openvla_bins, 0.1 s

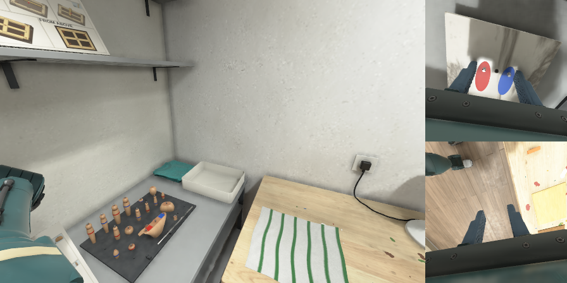R 423 253 156, 0 93 36, 54 -30 79, 40. L -627 445 515, 0 93 37, 37 -35 86, 66. Base. Head 32 21. Camera 646, 0 -93 -37

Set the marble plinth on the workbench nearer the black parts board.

128 128 128 128 128 128 92 128 128 128 129 128 128 61 128 128 128 128 128
